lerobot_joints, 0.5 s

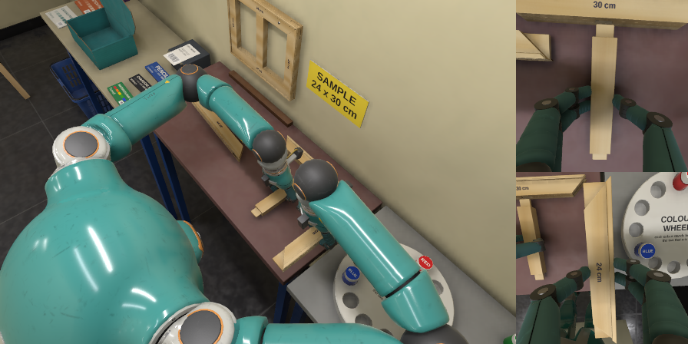R joints 108 72 -57 131 -83 98 -5, 406 -164 132, 20 -2 -98, 0 -100 2, 29, tips 0 -24 145, 12 22 146, -12 22 146. L joints 104 41 -68 113 -105 95 2, 459 11 27, 24 -1 -97, -1 -100 1, 25, tips 0 22 144, 12 -21 146, -12 -21 146. Torso joints 407. Base. Camera 65 -372 863, 37 46 -81, 79 -62 0
{"right_j1.pos": 108.1, "right_j2.pos": 72.1, "right_j3.pos": -57.0, "right_j4.pos": 131.4, "right_j5.pos": -82.5, "right_j6.pos": 97.9, "right_j7.pos": -5.1, "right_grip.pos": 23, "right_thumb_x.pos": 0.0, "right_thumb_y.pos": -24.2, "right_thumb_z.pos": 144.8, "right_index_x.pos": 11.5, "right_index_y.pos": 22.3, "right_index_z.pos": 146.2, "right_middle_x.pos": -11.5, "right_middle_y.pos": 22.2, "right_middle_z.pos": 146.1, "left_j1.pos": 103.6, "left_j2.pos": 41.0, "left_j3.pos": -67.8, "left_j4.pos": 112.6, "left_j5.pos": -105.5, "left_j6.pos": 94.7, "left_j7.pos": 2.1, "left_grip.pos": 20, "left_thumb_x.pos": 0.0, "left_thumb_y.pos": 21.8, "left_thumb_z.pos": 144.4, "left_index_x.pos": 11.5, "left_index_y.pos": -20.8, "left_index_z.pos": 146.1, "left_middle_x.pos": -11.5, "left_middle_y.pos": -20.6, "left_middle_z.pos": 145.8, "t1.pos": 407.3, "forward.pos": 0.0, "left.pos": 0.0, "turn_left.pos": 0.0}

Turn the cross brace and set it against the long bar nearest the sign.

{"right_j1.pos": 108.1, "right_j2.pos": 72.1, "right_j3.pos": -56.9, "right_j4.pos": 131.5, "right_j5.pos": -82.5, "right_j6.pos": 97.9, "right_j7.pos": -5.1, "right_grip.pos": 12, "right_thumb_x.pos": 0.0, "right_thumb_y.pos": 9.4, "right_thumb_z.pos": 128.4, "right_index_x.pos": 11.5, "right_index_y.pos": -4.7, "right_index_z.pos": 135.2, "right_middle_x.pos": -11.5, "right_middle_y.pos": -3.8, "right_middle_z.pos": 135.2, "left_j1.pos": 102.5, "left_j2.pos": 41.5, "left_j3.pos": -67.9, "left_j4.pos": 111.2, "left_j5.pos": -105.4, "left_j6.pos": 93.4, "left_j7.pos": -0.4, "left_grip.pos": 8, "left_thumb_x.pos": 0.0, "left_thumb_y.pos": -9.2, "left_thumb_z.pos": 129.4, "left_index_x.pos": 11.5, "left_index_y.pos": 6.2, "left_index_z.pos": 134.1, "left_middle_x.pos": -11.5, "left_middle_y.pos": 5.4, "left_middle_z.pos": 134.8, "t1.pos": 407.3, "forward.pos": 0.0, "left.pos": 0.2, "turn_left.pos": 0.0}
